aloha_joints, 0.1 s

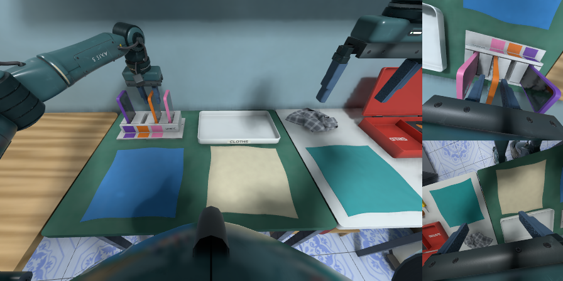R joints -18 134 35 105 -47 88 -145, 390 -281 289, 0 0 -100, 0 100 0, 110. L joints 94 27 -85 56 -95 91 -149, 632 222 136, 14 0 -99, -3 100 0, 34. Torso joints 310. Base. Head 0 45. Camera 111 0 440, 71 0 -71, 0 -100 0
[1.633, 0.466, -1.483, 0.981, -1.660, 1.581, -2.603, 0.31, -0.317, 2.347, 0.619, 1.830, -0.824, 1.534, -2.527, 1.00, 0.310, 0.000, 0.000, 0.000, 0.000, 0.784]

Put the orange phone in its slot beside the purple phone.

[1.629, 0.467, -1.483, 0.982, -1.661, 1.575, -2.604, 0.31, -0.318, 2.347, 0.619, 1.830, -0.824, 1.534, -2.527, 1.00, 0.310, 0.000, 0.000, 0.000, -0.001, 0.784]
